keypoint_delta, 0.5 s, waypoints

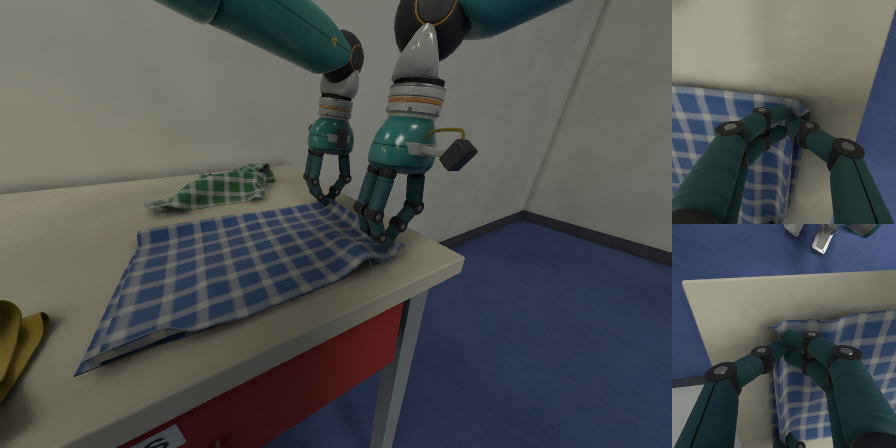R 70 149 273, -11 99 -5, -86 -12 -50, 0, tips 0 -7 143, 12 7 145, -12 7 145. L -22 150 440, -13 99 -1, 86 12 49, 0, tips 0 11 146, 12 -3 147, -12 -4 147. Base. Head 0 26. Camera 976, 0 44 90, 100 0 0

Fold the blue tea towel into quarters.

R471443483524500512516504508t500504498i500496499m500497499 L471443484518501510518504510t500488495i500509496m500508496
